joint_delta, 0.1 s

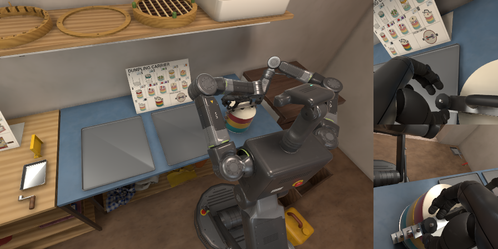R joints 106 46 -97 84 136 -95 -93, 435 -211 201, 0 1 -100, -68 73 1, 30, tips 15 24 124, 24 70 125, 6 69 125, -10 40 66, -22 39 60. L joints 122 6 -106 105 85 -94 127, 434 -10 201, 0 -1 -100, -84 -54 0, 31, tips 15 -24 125, 24 -70 126, 6 -69 126, -10 -40 66, -21 -39 59. Torso joints 270. Base. Camera -223 500 985, 58 -22 -78, -30 -95 5

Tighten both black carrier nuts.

R487450503460483415380499t500500500i500499500m500500500r500500500l500500499 L495449485427573444608500t500500500i500500500m500500500l500500499 B500500500
